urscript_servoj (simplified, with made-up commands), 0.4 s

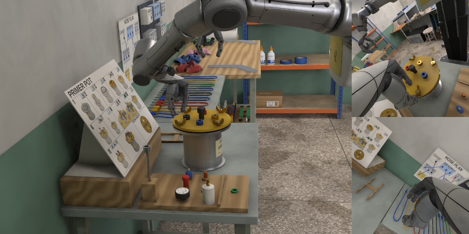R joints 70 95 -71 114 -105 52 -136, 563 -373 302, 0 0 -100, 100 1 0, 44, tips 14 20 134, 26 81 135, 7 81 136, -11 44 71. L joints 98 45 -125 75 -13 59 67, 623 110 220, 0 0 -100, 49 87 1, 16, tips 15 -28 134, 16 -73 135, 7 -47 78, -11 -43 71. Torso joints 811. Base. Camera 365 1464 687, 18 -92 -34, -98 -17 -6
right: servoj([1.2301, 1.6599, -1.2346, 1.9880, -1.8290, 0.9100, -2.3737])
right: rq_move(146)
right: set_thumb([0.014, 0.020, 0.134])
right: set_index([0.026, 0.081, 0.135])
right: set_middle([0.007, 0.081, 0.136])
right: set_ring([-0.011, 0.044, 0.071])
left: servoj([1.7117, 0.7887, -2.1770, 1.3098, -0.2292, 1.0311, 1.1615])
left: rq_move(215)
left: set_thumb([0.015, -0.028, 0.134])
left: set_index([0.016, -0.073, 0.135])
left: set_middle([0.007, -0.047, 0.078])
left: set_ring([-0.011, -0.043, 0.071])
set_torso([0.811])
set_base([0.000, 0.000, 0.0000])

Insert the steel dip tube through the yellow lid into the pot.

right: rq_move(145)
right: set_thumb([0.014, 0.021, 0.134])
left: servoj([1.7163, 0.8401, -2.1825, 1.2646, -0.2368, 1.1185, 1.1268])
left: rq_move(211)
left: set_thumb([0.014, -0.026, 0.134])
left: set_index([0.016, -0.074, 0.135])
left: set_middle([0.007, -0.047, 0.080])
left: set_ring([-0.011, -0.043, 0.072])
